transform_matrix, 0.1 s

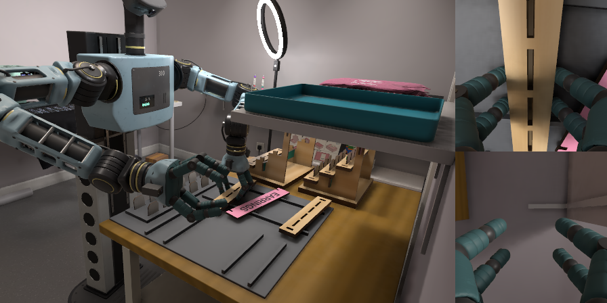R 552 -390 223, 99 14 -1, 1 0 100, 48, tips 18 -32 131, 19 32 131, -19 32 131, -19 -32 131. L 426 -4 27, 0 0 -100, 100 -9 0, 39, tips 19 27 130, 19 -28 131, -19 -28 131, -19 27 131. Base. Camera 772 -860 470, -38 87 -31, 91 41 5
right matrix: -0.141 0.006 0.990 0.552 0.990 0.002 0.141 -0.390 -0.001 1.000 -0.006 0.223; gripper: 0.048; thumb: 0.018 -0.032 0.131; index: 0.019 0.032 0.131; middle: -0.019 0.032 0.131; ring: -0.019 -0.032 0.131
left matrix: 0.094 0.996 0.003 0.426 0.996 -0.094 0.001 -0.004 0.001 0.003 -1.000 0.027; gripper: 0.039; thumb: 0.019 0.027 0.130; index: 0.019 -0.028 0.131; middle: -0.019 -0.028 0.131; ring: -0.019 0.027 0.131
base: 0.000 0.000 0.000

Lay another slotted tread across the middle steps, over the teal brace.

right matrix: -0.141 0.005 0.990 0.552 0.990 0.002 0.141 -0.390 -0.001 1.000 -0.006 0.223; middle: -0.019 0.033 0.131
left matrix: 0.094 0.996 0.004 0.426 0.996 -0.094 0.001 0.000 0.001 0.004 -1.000 0.048; gripper: 0.024; thumb: 0.019 0.006 0.123; index: 0.019 0.007 0.116; middle: -0.019 0.007 0.117; ring: -0.019 -0.006 0.117
